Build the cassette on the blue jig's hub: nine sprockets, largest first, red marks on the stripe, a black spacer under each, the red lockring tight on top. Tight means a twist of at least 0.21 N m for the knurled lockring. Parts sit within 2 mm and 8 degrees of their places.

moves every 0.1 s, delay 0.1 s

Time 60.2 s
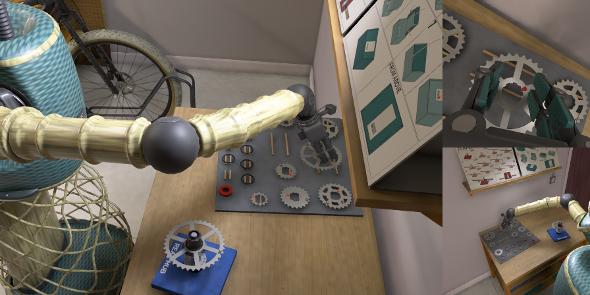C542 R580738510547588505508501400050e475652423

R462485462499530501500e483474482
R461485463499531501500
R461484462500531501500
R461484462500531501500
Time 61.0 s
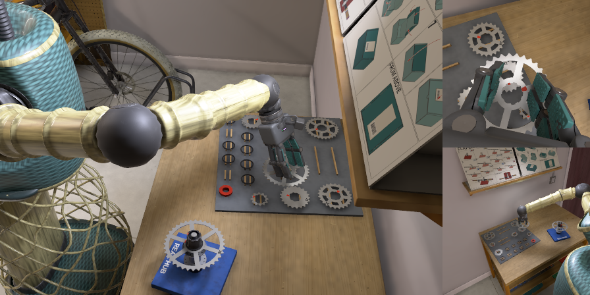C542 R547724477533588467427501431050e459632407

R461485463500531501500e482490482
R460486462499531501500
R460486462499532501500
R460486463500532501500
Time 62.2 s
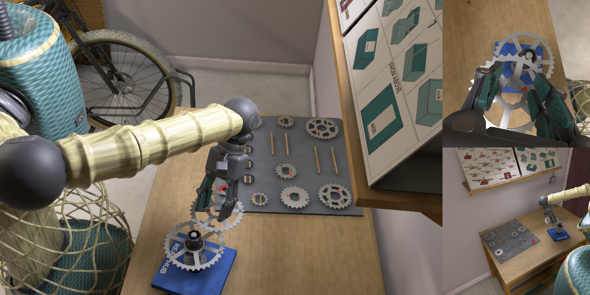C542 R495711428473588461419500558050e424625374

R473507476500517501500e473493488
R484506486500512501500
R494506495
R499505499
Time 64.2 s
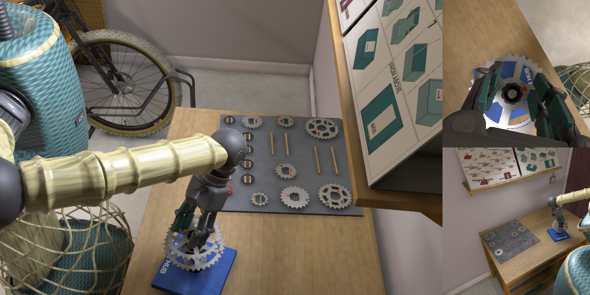C542 R482717417463588470437500578050e413626367

R500513500
R500512500
R499509501
R499505501
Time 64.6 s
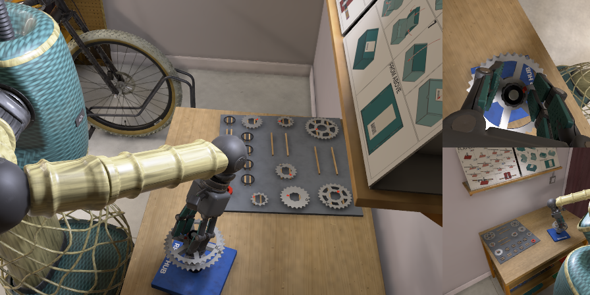C542 R482722417462588470437499578050e414628367

R500502500
hold
hold
R499500501500500500510
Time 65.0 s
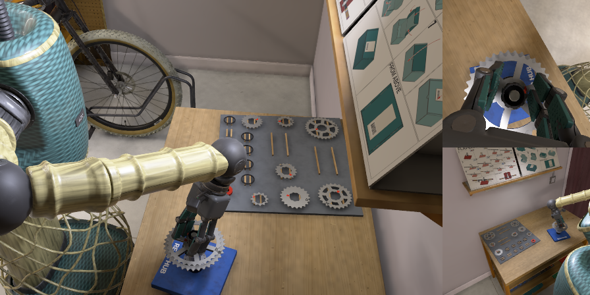C542 R482723417462588470437499578050e415628367

R499500501500500500507
hold
hold
hold
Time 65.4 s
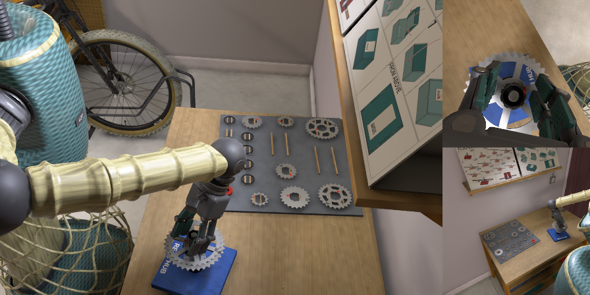C542 R482723417462588470437499578057e415629367

hold
R500487500
R500475501
R502470505500499499500
R505472511501497499500
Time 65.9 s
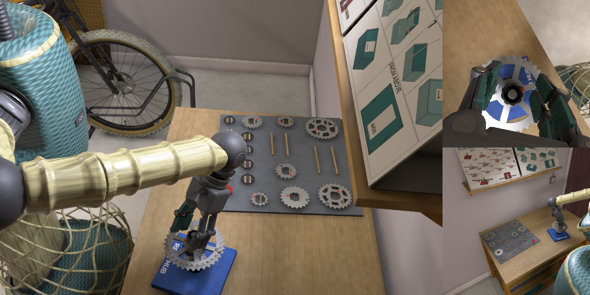C542 R482717417463588471437499578057e413626367

R512480525502494498500
R519490538503492496492e520492517
R523500545504489495500e526496519
R523507546505487495500e528499519
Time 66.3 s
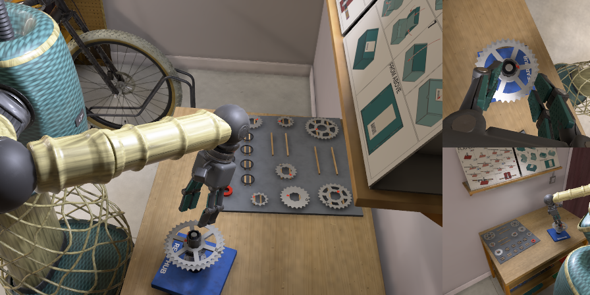C542 R489710429470591470430500571049e417622372

R522512546506487495500
R523516546507487495500
R523519545508487495500
R522522544508487496500
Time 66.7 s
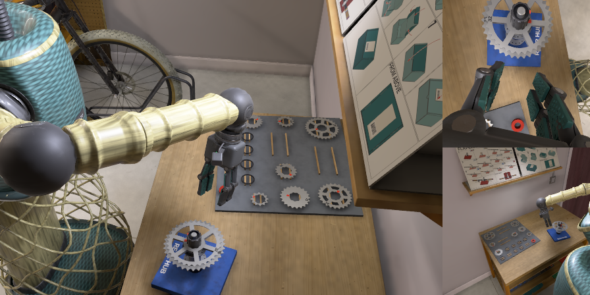C542 R497714447480594473418500558049e429622381

R521524543508486496500
R521526542508486496500
R521527541508486496500
R520528541508487497500
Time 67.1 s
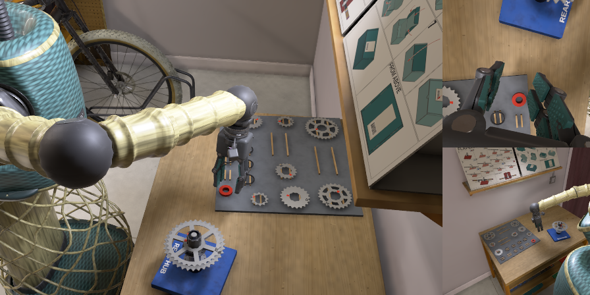C542 R507724465490598480408499540049e442626389

R520529540508487497500e526524515
R519530540508486497500
R519531539508487498500
R518530537508488499500
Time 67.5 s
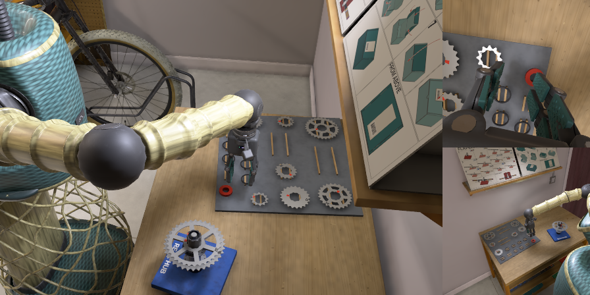C542 R517738485497600492402499518049e453635396

R514525530507490499500
R509518519505493498500
R504510509503496499500
hold
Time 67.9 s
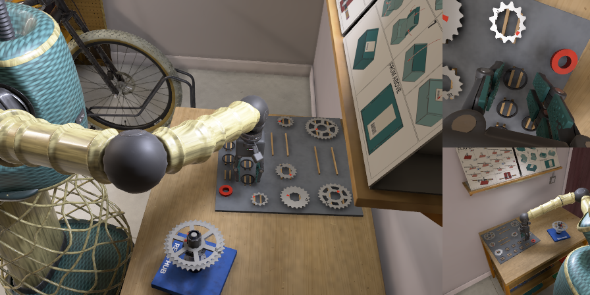C542 R522748496499600500400499505049e462644402

R501500500
hold
R500500500
R499504500
R499507500
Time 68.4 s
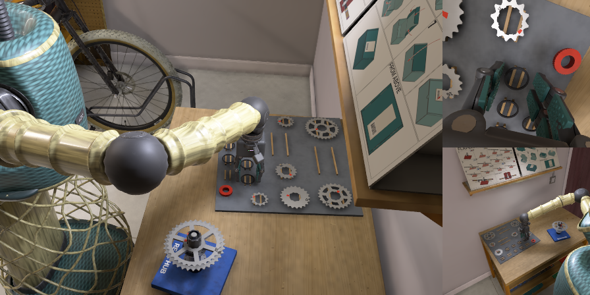C542 R522748496499600500400499505049e462645403

R499507500
R500506500
hold
hold
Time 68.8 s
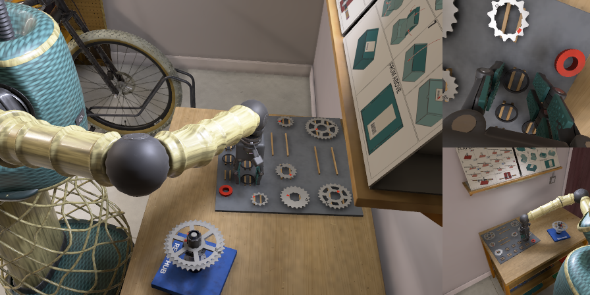C542 R522751496499600500400499505049e463647403

R499500501500500500483
hold
R500500500
hold
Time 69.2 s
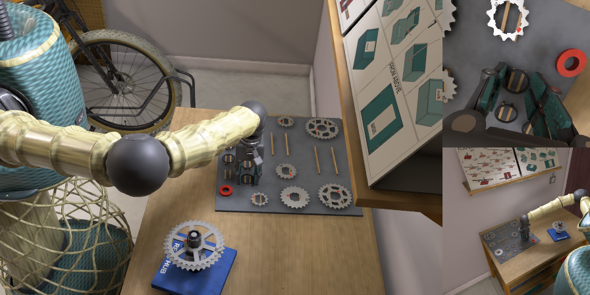C542 R522751496499600500400499505039e463647403

hold
hold
R498489498500500500490
R496477494
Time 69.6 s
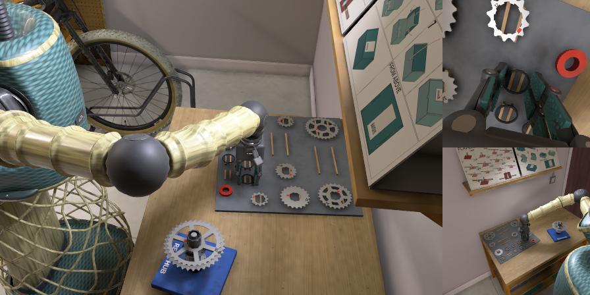C542 R522751496499600500400499505039e463647403

R492468483
R487465473
R484467466
R482470463
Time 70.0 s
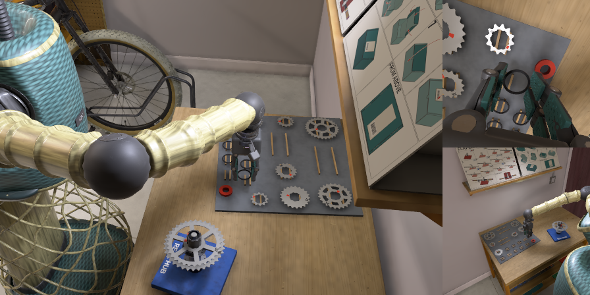C542 R518737487500600501400500505039e455641395

R481472461
R481473460
R481474459e463497467
R480475459
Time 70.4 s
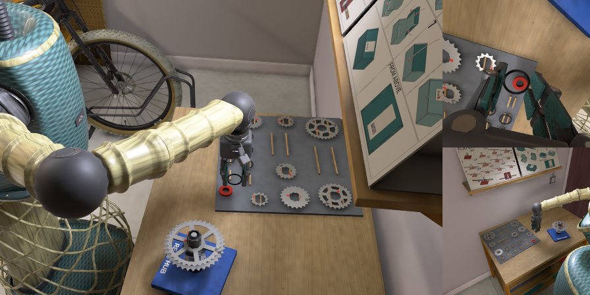C542 R510725470500600501400500505039e440636381

R480478458
R480480458
R480482457
R479486456
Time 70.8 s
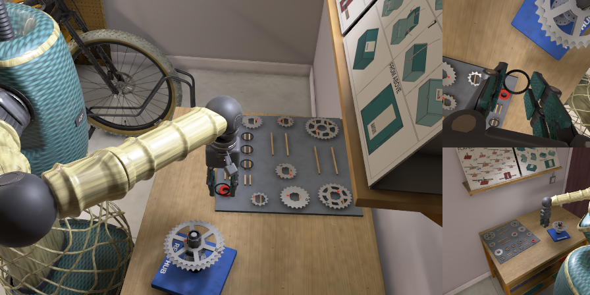C542 R501715452500600501400500505039e422636367

R478492454
R478497454
R478502454e459522475
R480504456
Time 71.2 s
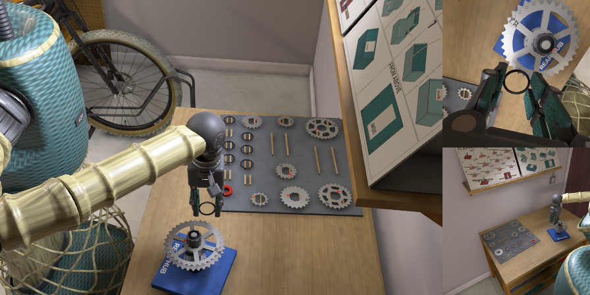C542 R491712432500600501400500505039e403641355

R484507465
R489507476
R495507489
R499505498
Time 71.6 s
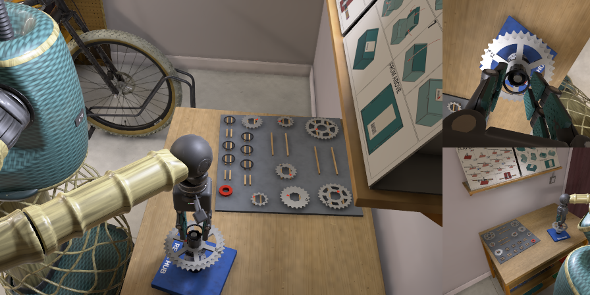C542 R485715419499600501400499505039e389649348

R500503501
hold
hold
R500500500
hold
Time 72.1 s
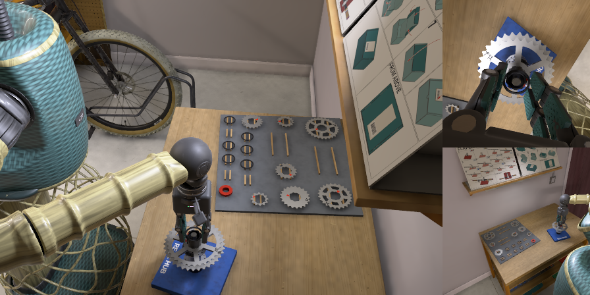C542 R485716418499600501400499505039e389650348

hold
R499503501
R499505501
R500504501499500500500
R501501500
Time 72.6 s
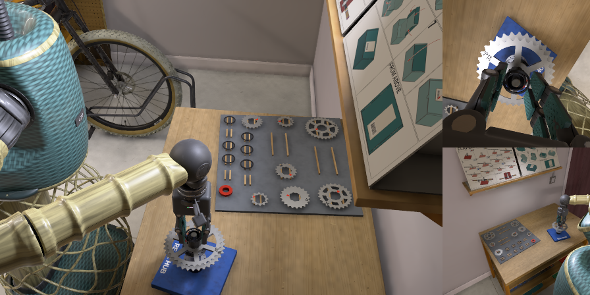C542 R485717418499600501400499505039e389650348

R501501501
hold
R500501501
R499501500
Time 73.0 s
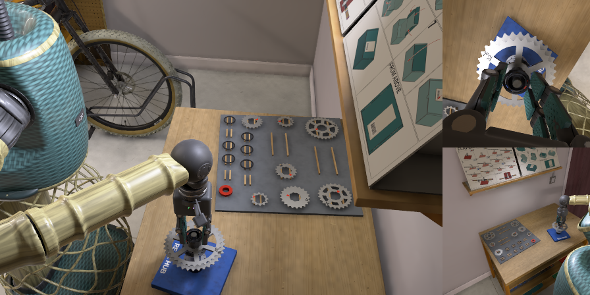C542 R485718419499600500400499505039e389650348

hold
hold
R500504500
R500510501
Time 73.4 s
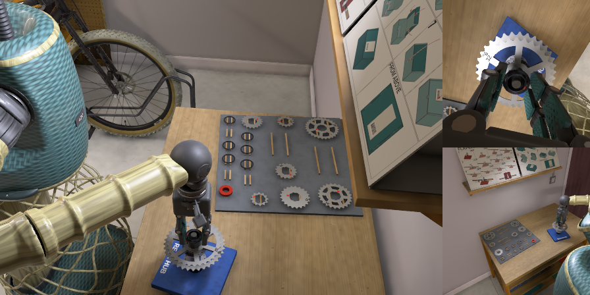C542 R485719419499600500400499505039e389650348

R500512501
R500511500
R500508501
R500505501
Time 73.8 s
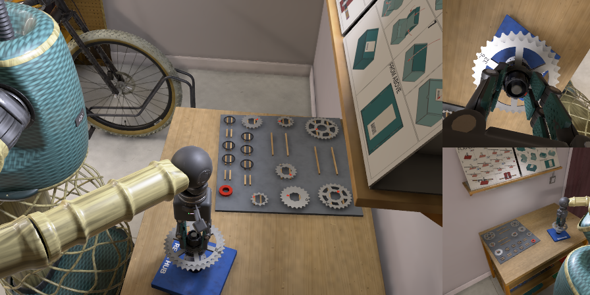C542 R485723419499600500400499505039e390651348

R500503500
hold
hold
hold
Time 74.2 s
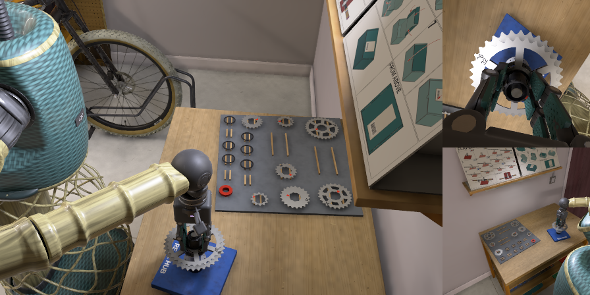C542 R485725419499600500400499505039e390652348

hold
R500500501500500500510
R500500501500500500509
hold
hold
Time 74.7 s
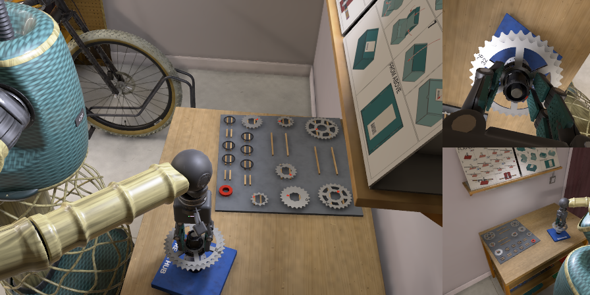C542 R485725419499600500400499505048e390652348

hold
hold
R500487500
R500475501
R503470506
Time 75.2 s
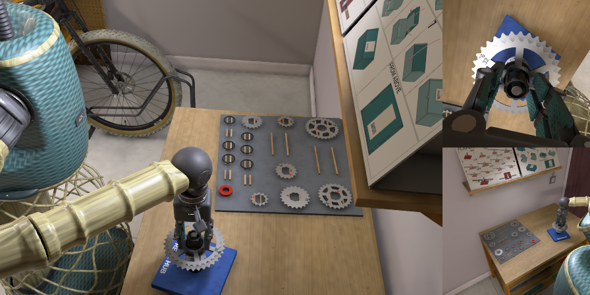C542 R485721418499600500400499505048e389651348

R509473513501500500500
R519483525502501500500e526486513
R528493536502501500500e538485518
R532501542503501500500
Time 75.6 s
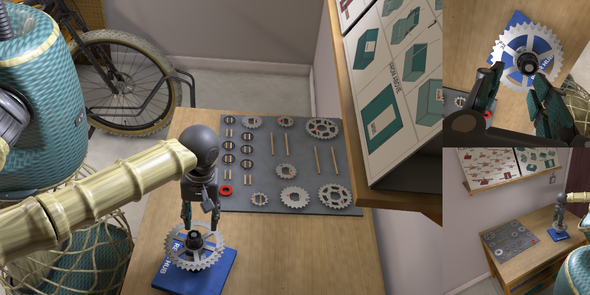C542 R491712426499600502400499506048e395646351

R532505544504501500514
R532507543504502499500
R532508542504502499500
R532509542505502499500
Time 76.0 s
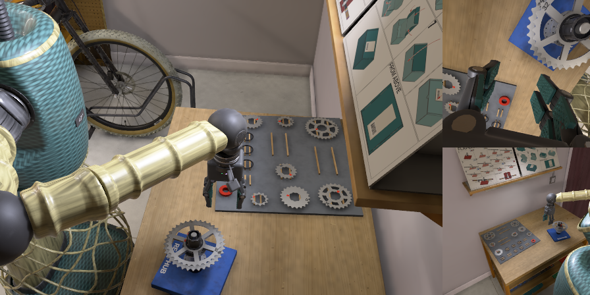C542 R505714444499600507400498508062e414640361

R532509542505502499500
R532510542505502499500
R532510542505501498515
R532510542505502498500
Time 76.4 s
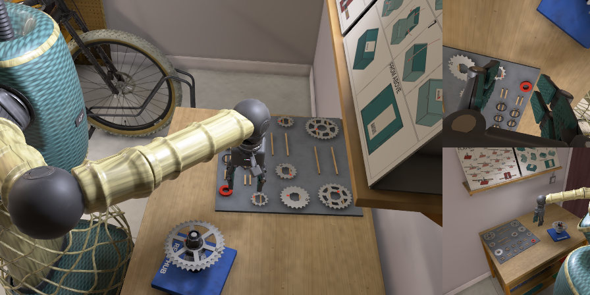C542 R519718462499599513401498510062e431638373

R531511542505502499500
R532511542505502499500
R532511542505502498500
R532511542505502498500
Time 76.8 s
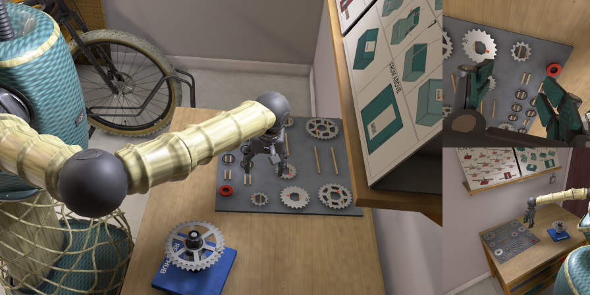C542 R533723481501598520401498513077e447641385

R532511541505502498515
R532511541505502498500
R532511541505502498500
R532510542505502498500
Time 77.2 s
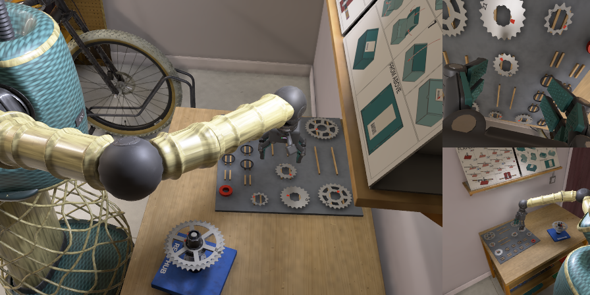C542 R547728499503596527401498516092e460646399

R532511542505502498500
R532511541504502498500
R532511541504502498500
R532511541505502498500
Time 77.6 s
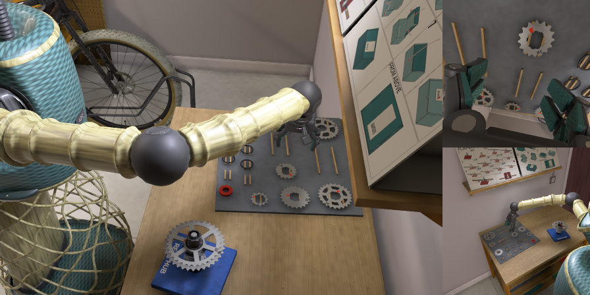C542 R561733517505594533402499518092e471653415

R532511541505502498500
R532511541505502498500
R532511540505502498500
R532513540504502498500
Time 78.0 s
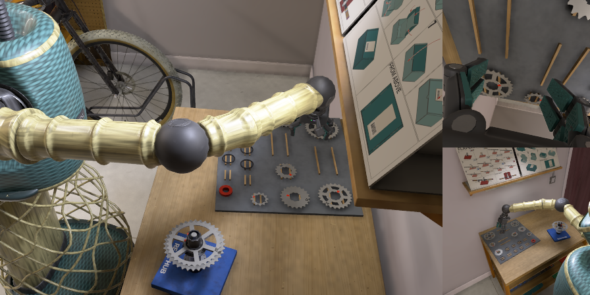C542 R573737533506592538402498520092e480662433

R532514540504502498500
R531515540504502498500
R529516537503502498500
R523515529502502498500
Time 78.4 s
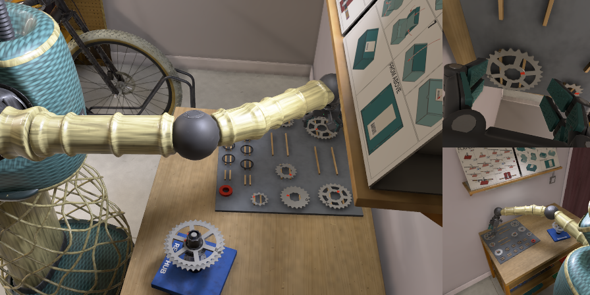C542 R589744552508589544403498523092e486674455

R517512520
R509506508501501498500
hold
R501500498
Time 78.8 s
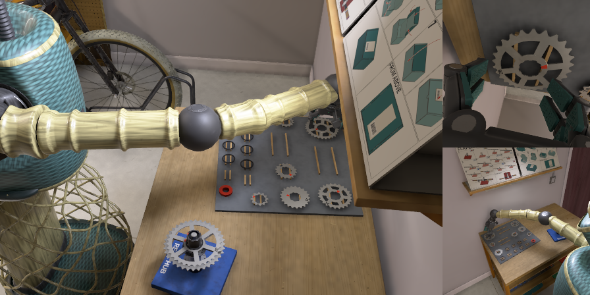C542 R594748560510588546403499524092e487681470

hold
R500501501
R500502501
R501504501500501500500
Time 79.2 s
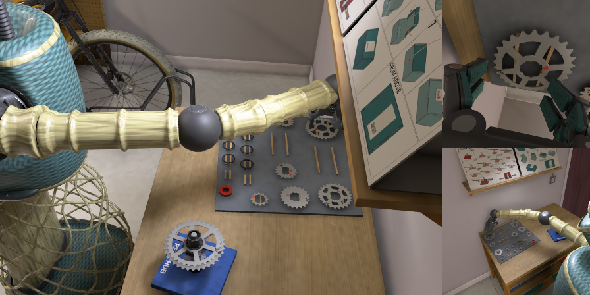C542 R595748560511588546403499524092e487681470

R501506501
R501507500
R500504499
R500502499
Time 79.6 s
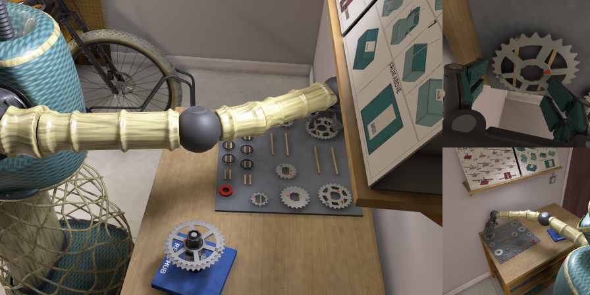C542 R595751560511588546403499525092e487683471

R500500500
R500500501500500500486
hold
hold
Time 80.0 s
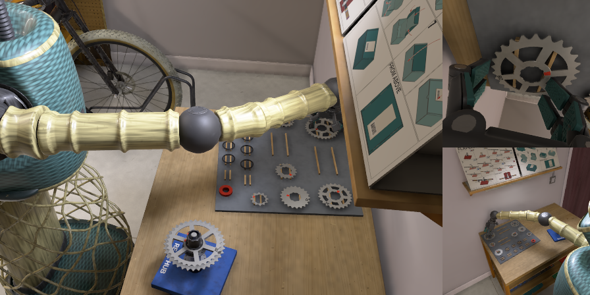C542 R595751560511588546403499525084e487683471

hold
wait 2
R497488497500500500490
R494477492500501500500
R485472479500502500500
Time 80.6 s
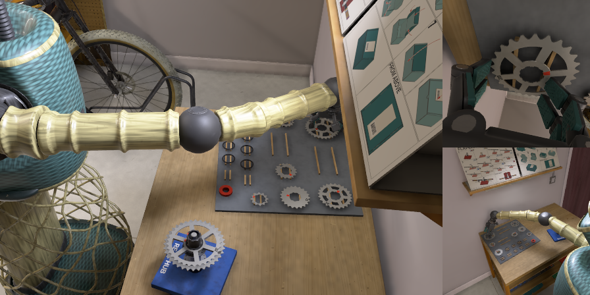C542 R595750560511588546403499525084e487682469

R477475468500503500500
R472479460501503501500e490470437
R470484458501504501500e486470439
R469487459500505501500e484473444
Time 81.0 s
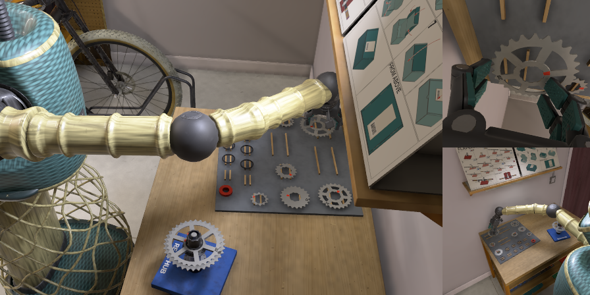C542 R586739547514588545405500530083e485670448

R469489458500505501500
R469489457500505501500
R469489457500505501500
R469488458500505501500
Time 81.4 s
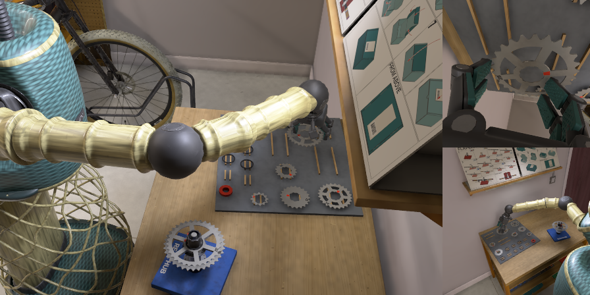C542 R572734529518588544407500537083e476659423

R469489458499505501500
R469488457499506501500
R469488458500506501500
R469488457500505501500
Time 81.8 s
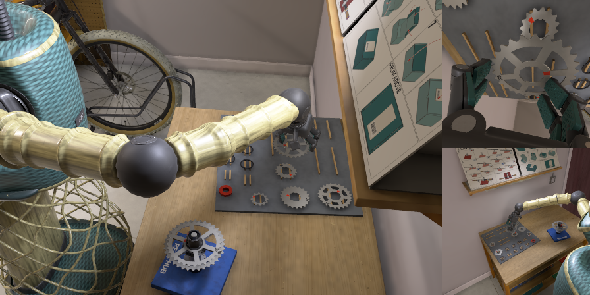C542 R559729511522588542411500545083e464650404

R469489457500505501500
R470489457500506501500
R470489458500506501500
R469489458499506501500
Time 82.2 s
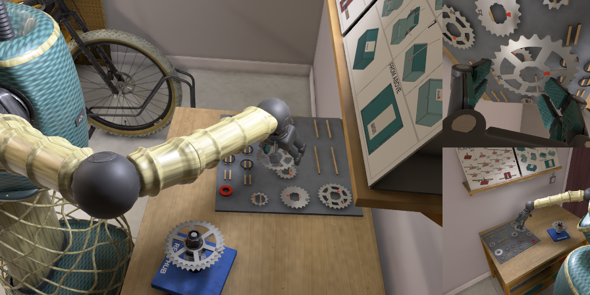C542 R545724492525588540415500553083e449644386

R469489458499506501500
R470488458500505501500
R470489458500505501500
R469489458500506501500
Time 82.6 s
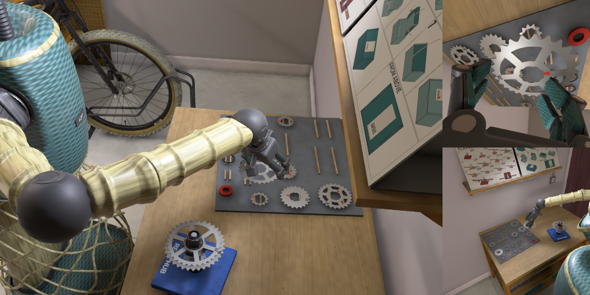C542 R533719477528588538420500559083e431641371

R469490457499506501500
R469491457499505501500
R469492457500506501500
R469494457500506501500
